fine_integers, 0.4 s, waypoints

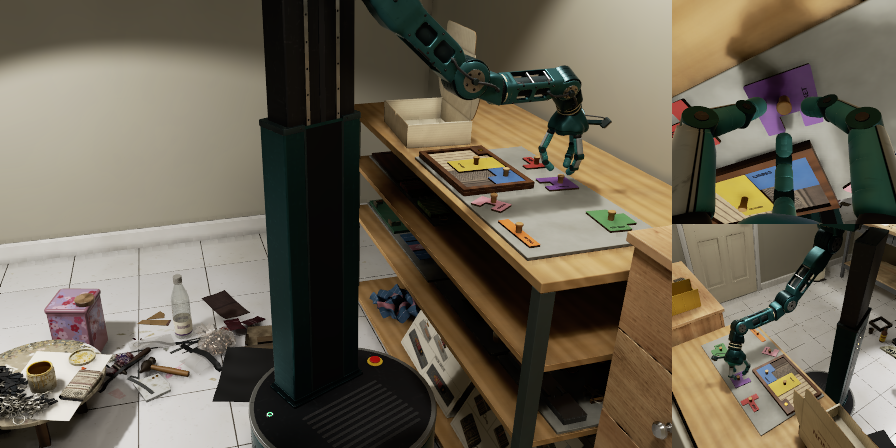R 249 540 61, 0 0 -100, 22 -98 0, 40, tips 0 -28 152, 24 14 152, -24 14 153. Base. Camera 1185 -946 675, -71 56 -42, 62 79 -1
24901,54040,6144,-31193,-3421,-1,3959,0,-2823,15227,2417,1395,15226,-2438,1407,15267,0,0,0

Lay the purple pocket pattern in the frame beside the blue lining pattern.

24864,54145,4667,-31182,-3448,-19,1772,0,-1671,15224,1388,779,15225,-1285,777,15266,14,0,0
